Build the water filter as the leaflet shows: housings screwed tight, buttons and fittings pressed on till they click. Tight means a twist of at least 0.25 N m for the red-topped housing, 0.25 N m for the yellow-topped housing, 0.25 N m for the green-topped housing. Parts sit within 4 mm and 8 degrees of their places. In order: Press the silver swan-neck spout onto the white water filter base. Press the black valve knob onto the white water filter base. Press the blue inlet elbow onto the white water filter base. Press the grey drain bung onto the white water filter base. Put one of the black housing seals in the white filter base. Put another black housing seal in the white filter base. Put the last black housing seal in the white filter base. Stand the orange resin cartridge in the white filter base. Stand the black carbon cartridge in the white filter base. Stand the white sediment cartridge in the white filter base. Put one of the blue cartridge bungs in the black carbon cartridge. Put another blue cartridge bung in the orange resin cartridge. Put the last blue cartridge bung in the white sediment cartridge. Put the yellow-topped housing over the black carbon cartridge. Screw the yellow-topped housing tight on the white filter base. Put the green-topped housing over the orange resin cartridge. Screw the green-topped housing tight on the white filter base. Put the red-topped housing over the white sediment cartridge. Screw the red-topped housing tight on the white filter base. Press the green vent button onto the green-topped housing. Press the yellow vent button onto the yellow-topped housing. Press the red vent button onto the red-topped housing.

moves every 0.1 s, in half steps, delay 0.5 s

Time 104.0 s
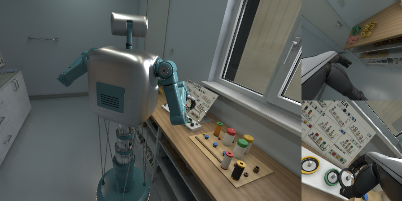C525 R583643533500600499594500535053t515512625i523581626m506580625e551624460 L386615601500600500462500408096t515512623i521394624m504394625e353598519

R466548590503468500500
R468548588503470500500
R471548583501474502500
R473550573501476502500
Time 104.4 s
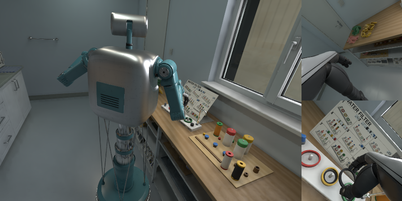C525 R576649553500600499583501556053t515512625i523581626m506580625e551624472 L385615601500600500462500408096t515512623i521394624m504394625e353598519

R481550548503482500500
R490546525503490500500
R497530508
hold
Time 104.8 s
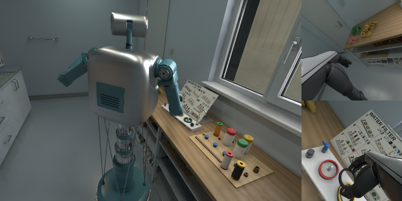C525 R569659572500600499568501573053t515512625i523581626m506580625e550622484 L385615601500600500462500408096t515512623i521394624m504394625e353598519

hold
hold
R502504499503500503500
R502510499505500506500
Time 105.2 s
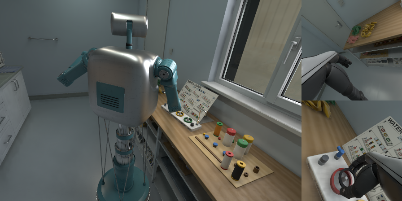C525 R566668582500600499560501580053t515512625i523581626m506580625e548621489 L385615601500600500462500408096t515512623i521394624m504394625e353598519

R502510499
R502508499503500503500
hold
hold
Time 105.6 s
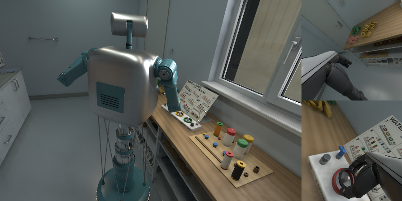C525 R566669582500600500560500580053t515512625i523581626m506580625e548621488 L385615601500600500462500408096t515512623i521394624m504394625e353598519

hold
Rt500504500i500498500m500498500
R499502498500502500500t500499500i500499500m500499500
Ri500501500m500501500
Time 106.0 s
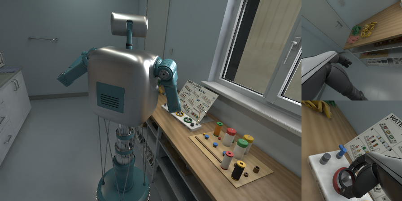C525 R566671582497600503560500580053t515512625i523581626m506580625e548621487 L385615601500600500462500408096t515512623i521394624m504394625e353598519

Rt500499500i500502500m500502500
R500502500t500498500i500503500m500503500
R500498500t500497500i500503500m500504500
R503480497t500495500i500506500m500509500e513496500
R511456491
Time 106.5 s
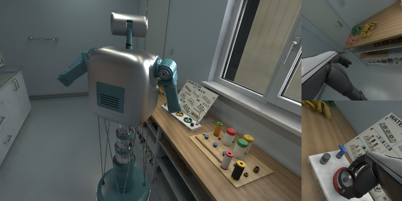C525 R566671581497600503560499580055t515510625i524581626m506580625e548621487 L385615601500600500462500408096t515512623i521394624m504394625e353598519

R526440475m500504501
R542436456497500500500
R551436443m500499500
R557436438
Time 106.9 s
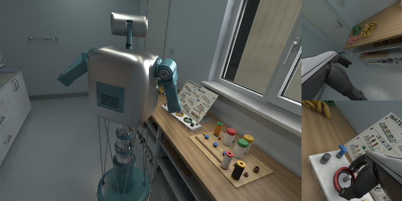C525 R566669581497600503560500580062t515508625i524585626m506585625e549621487 L385615601500600500462500408096t515512623i521394624m504394625e353598519

R560436435
R560434435499500498500
R560434435
R559438434
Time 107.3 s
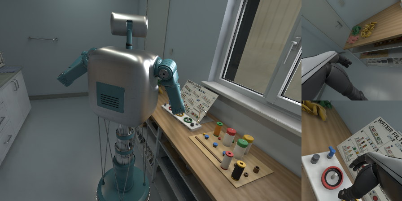C525 R573656573497600502560500580069t515505625i524588626m506589626e556620480 L385615601500600500462500408096t515512623i521394624m504394625e353598519

R561440432
R562442431497500500500
R565450428
R568462426
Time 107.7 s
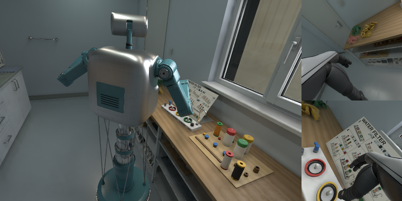C525 R586642559498600502560499580068t515505625i524588626m506588625e566616469 L385615601500600500462500408096t515512623i521394624m504394625e353598519

R571478423499500498500
R571494420
R571512420
R571524423
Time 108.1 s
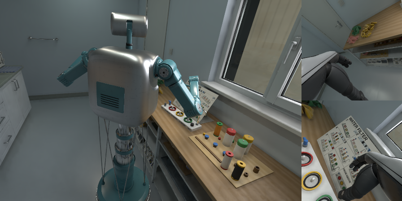C525 R599630544498600501560500580068t515505625i524588626m506588625e574610457 L385615601500600500462500408096t515512623i521394624m504394625e353598519

R571532423
R570534422499500498500
R570534422
R568536423497500497500
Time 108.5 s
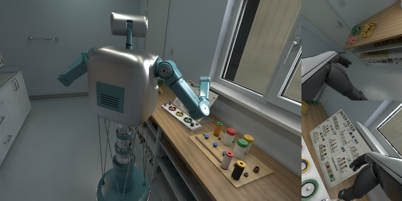C525 R614628527499600501560500580068t515505625i524588626m506588625e576605444 L385615601500600500462500408096t515512623i521394624m504394625e353598519

R564542430
R554548440
R537550460
R519548479
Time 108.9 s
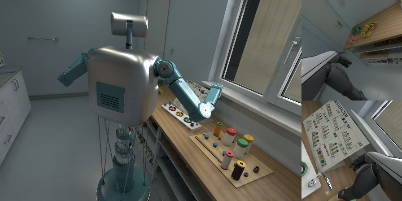C525 R630635510499600501560500580068t515505625i524588626m506588625e573603435 L385615601500600500462500408096t515512623i521394624m504394625e353598519

R506530492
hold
hold
hold
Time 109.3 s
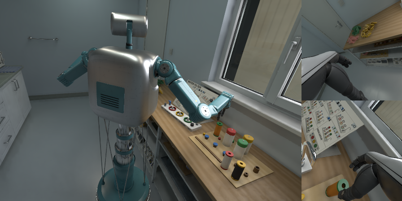C525 R641645497500600500560500580068t515505625i524588626m506588625e573602433 L386615601500600500462500408096t515512623i521394624m504394625e353598519

hold
Rt500502500i500499500m500497500
R500504500500502500500t500504500i500496500m500495500
R503520500m500495500
R504538502500500500500t500504500i500497500m500495500
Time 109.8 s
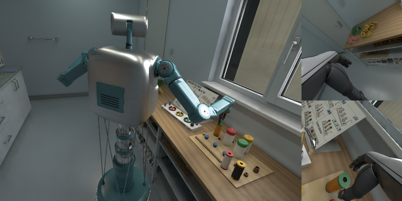C525 R642648496500600500560500580068t515505625i524588626m506588625e572603433 L385615601500600500462500408096t515512623i521394624m504394625e353598519

R504542502t500504500i500496500
R500538500t500504500i500496500
R500528500500500500500i500499500m500498500
R500520500t500512499i500495499m500494499
R500510500t500501500i500499500m500499500
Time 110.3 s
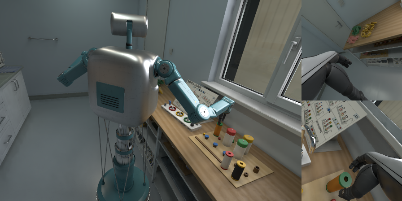C525 R642653497500600500560500580060t515509625i524585626m506583625e572604434 L385615601500600500462500408096t515512623i521394624m504394625e353598519

Rm500502500
hold
R500500500
Rt500503500i500497500m500497500
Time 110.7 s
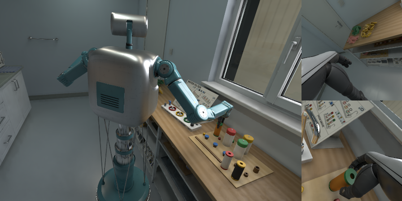C525 R643659497500600500560500580051t515514625i524581626m506579625e571606436 L385615601500600500462500408096t515512623i521394624m504394625e353598519

Rt500505500i500495500m500495500
Ri500495500
Rt500504500i500494500m500495501
Rt500504500i500494500m500496501
Rt500504500i500494500m500495500
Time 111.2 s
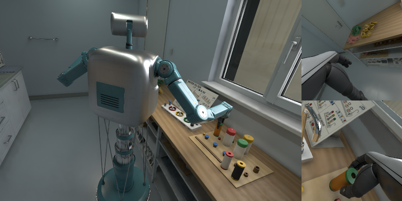C525 R642660497500600500560500580052t515514625i524580626m506581625e571606436 L385615601500600500462500408096t515512623i521394624m504394625e353598519

Rt500504500i500494500m500494500
Rt500499500i500499500m500494500
Rt500502499i500497499m500499499
Rt500509498i500495498m500498498
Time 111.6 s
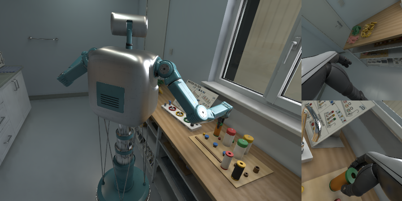C525 R642660497500600500560500580039t515519625i524573626m506574626e571606436 L385615601500600500462500408096t515512623i521394624m504394625e353598519

R500498500t501516497i499493498m500496498
R500476500t501516497i499493498m500494498
R498450501i499492498
R495428504
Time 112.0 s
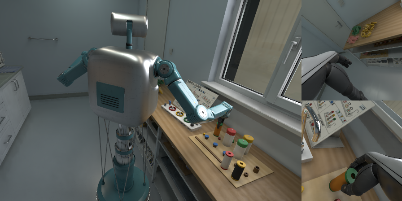C525 R642659497500600500560500580037t515518625i524571626m506570626e571606436 L385615601500600500462500408096t515512623i521394624m504394625e353598519

R491412508t502516497i499491498m500494498
R485402513m500493498
R474400519
R462404527
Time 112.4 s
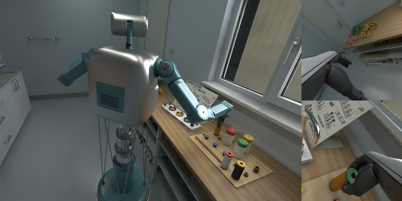C525 R642655497500600500560500580034t515521624i524570625m506570625e571604435 L386615601500600500462500408096t515512623i521394624m504394625e353598519

R452410536
R446418541
R443420544
R440422546
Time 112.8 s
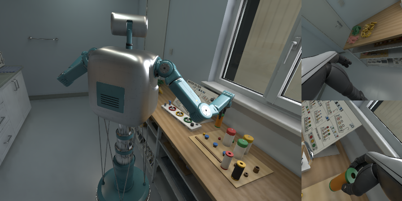C525 R639635499500600500560500580034t515521624i524570625m507570625e574600431 L386615601500600500462500408096t515512623i521394624m504394625e353598519

R441428545
R447452540
R450480537
R443514544
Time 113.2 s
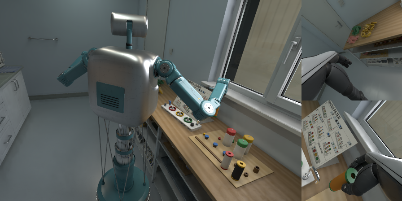C525 R628617508501600500560500580034t516521624i524570625m507570625e578596432 L386615601500600500462500408096t515512623i521394624m504394625e353598519

R432538553
R428554554
R431560551
R441572545
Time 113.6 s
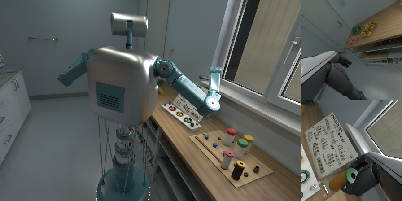C525 R616606517500600499560500580034t516521624i524570625m507570625e583591436 L385615601500600500462500408096t515512623i521394624m504394625e353598519

R452584536
R467592523
R480590514
R490578506
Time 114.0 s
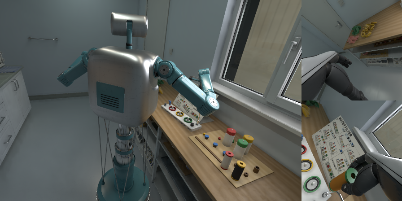C525 R601617528500600499560501580034t516521624i524570625m507570625e583594440 L385615601500600500462500408096t515512623i521394624m504394625e353598519

R494560502
R498534501
R500510500
hold
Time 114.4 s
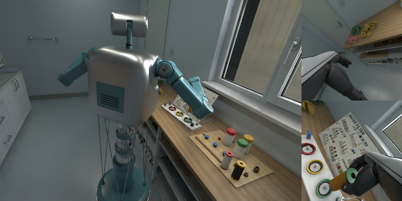C525 R594636534500600499560501580034t516521624i524570625m507570625e577603443 L385615601500600500462500408096t515512623i521394624m504394625e353598519

hold
hold
hold
hold
